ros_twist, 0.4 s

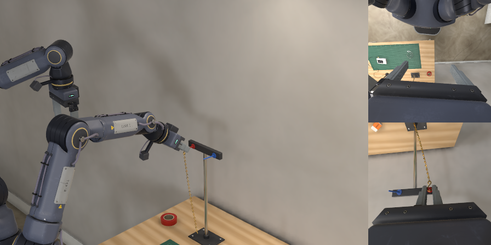R 667 -48 364, 76 10 -64, -13 99 0, 13. L 304 56 521, 0 0 -100, 0 100 0, 110. Camera -389 -1575 1270, 52 75 -40, 81 -58 -3

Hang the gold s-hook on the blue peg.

right_twist: {linear: {x: -0.064, y: -0.031, z: 0.007}, angular: {x: 0.00, y: 0.00, z: 0.00}}
right_gripper: {position: 0.011}
left_twist: {linear: {x: -0.001, y: 0.000, z: 0.000}, angular: {x: 0.00, y: 0.00, z: 0.00}}
left_gripper: {position: 0.110}
